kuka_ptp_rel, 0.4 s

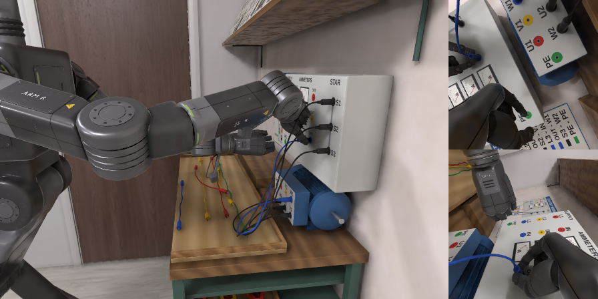R joints 74 25 -60 57 102 -45 -86, 696 -85 248, 66 20 -72, -1 97 26, 0, tips 18 35 124, 17 55 125, 6 44 65, -10 42 57, -21 40 52. L joints 43 7 -53 80 -41 -62 -5, 647 86 177, 68 71 -17, -73 68 -11, 10, tips 15 -30 124, 15 -65 126, 6 -44 74, -10 -40 66, -21 -39 60. Torso joints 367. Base. Camera 415 -754 418, 11 96 -28, 99 -11 -1

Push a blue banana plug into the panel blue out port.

R: PTP_REL {A1 -0.76, A2 1.81, A3 -1.08, A4 5.11, A5 -2.01, A6 1.67, A7 4.15}
R: GRIP(0.0)
R: SET_middle({middle_x 0.0, middle_y 1.1, middle_z -2.0})
R: SET_ring({ring_x -0.9, ring_y 1.1, ring_z -0.7})
R: SET_little({little_x -0.5, little_y 1.3, little_z -1.2})
L: PTP_REL {A1 -0.11, A2 0.13, A3 0.01, A4 0.39, A5 0.00, A6 -0.15, A7 -0.10}
L: GRIP(9.4)
SET_base({forward 0.4, left -0.1, turn_left -0.02})
